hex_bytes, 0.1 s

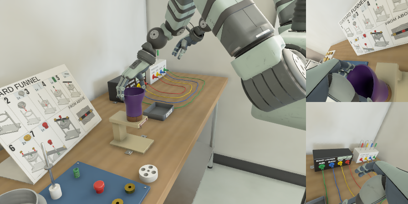R 107 217 1027, -50 86 -8, -17 0 99, 72, tips 13 -3 105, 20 81 106, 5 82 105, -9 34 56. L -80 275 705, 0 100 1, 86 0 51, 81, tips 14 7 104, 18 -90 104, 3 -85 106, -10 -86 102. Base. Camera 1289, -1 40 91, 100 3 0

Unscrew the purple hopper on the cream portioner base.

8008008008008008001CD8008008008008008008008008008008008008008008008008008002268088667E680178B7D98017D87FF800800800800800800
